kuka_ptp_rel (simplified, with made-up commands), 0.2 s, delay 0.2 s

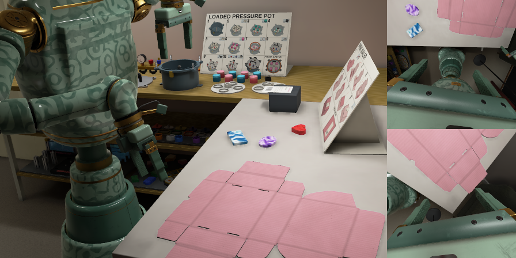R joints 57 53 -68 118 79 -96 25, 458 -229 942, 34 4 -94, 86 -41 30, 110. L joints 136 25 -111 120 147 -86 108, 340 75 1166, 0 0 -100, 0 -100 0, 110. Torso joints 383. Base. Camera 1150 -1010 1480, -54 75 -38, 83 55 -8

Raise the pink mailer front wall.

R: PTP_REL {A1 -0.79, A2 -0.20, A3 -0.46, A4 0.32, A5 -1.09, A6 0.58, A7 -1.05}
R: GRIP(80.0)
L: PTP_REL {A1 -2.24, A2 -1.66, A3 -1.45, A4 -1.01, A5 -5.04, A6 1.95, A7 0.77}
L: GRIP(80.0)
